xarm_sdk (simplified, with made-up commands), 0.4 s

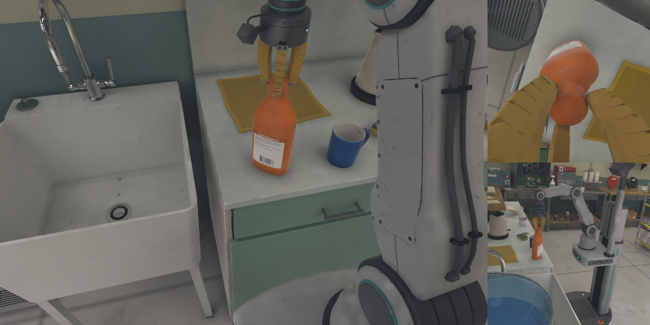R 490 37 1122, 0 0 -100, 77 64 0, 37. Camera -28 231 1452, 68 -16 -71, -22 -97 1
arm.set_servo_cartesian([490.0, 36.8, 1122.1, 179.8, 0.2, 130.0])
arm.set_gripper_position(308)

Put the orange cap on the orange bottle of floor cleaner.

arm.set_servo_cartesian([489.7, 36.1, 1122.9, 179.8, 0.2, 118.9])
arm.set_gripper_position(434)
